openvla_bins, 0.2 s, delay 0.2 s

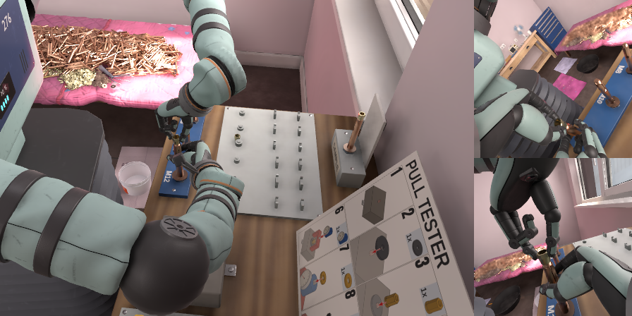R -135 -9 814, -81 0 58, 45 -63 63, 3, tips 13 28 105, 13 51 105, 5 37 62. L -126 -44 772, -5 69 72, 96 24 -17, 4, tips 13 -27 104, 13 -51 105, 5 -37 55. Base. Camera 668, 4 -69 -72

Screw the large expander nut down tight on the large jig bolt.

128 128 128 128 128 128 13 128 128 128 128 128 128 128 128 128 128 128 128 125 182 185 0 128 128 128 128 128 128 128 128 128 128 128 128
